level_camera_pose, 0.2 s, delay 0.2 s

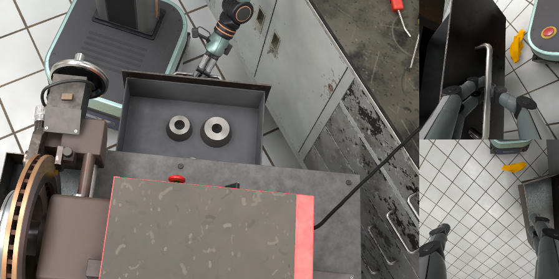R -628 1184 537, 0 100 0, 95 0 -31, 126, tips 0 -75 146, 12 74 147, -12 74 147. L 69 1585 825, -44 69 -58, 6 67 74, 0, tips 0 3 143, 12 -7 147, -12 -2 144. Camera 1675, 6 93 37, 100 -7 0
R343796384500600500595500469126t500500500i500500500m500500500 L517896456456569442506567574000t500500500i500500500m500500500

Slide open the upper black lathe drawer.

L518896458456569442507567574000t500501500i500500501m500501500
